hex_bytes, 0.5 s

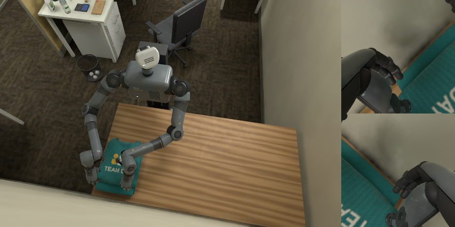R -484 1396 180, 1 99 15, -3 15 -99, 39, tips 17 19 123, 26 75 125, 6 75 124, -15 75 121. L -284 1399 147, 5 99 13, 32 -14 94, 40, tips 17 -19 123, 26 -75 124, 6 -75 124, -15 -75 121. Base. Camera 1557, 0 91 41, 100 0 0

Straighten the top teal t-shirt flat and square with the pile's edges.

80982690480080080095B8008008008008008008008008008008008007FE7DC906800800800958800800800800800800800800800800800800800800800
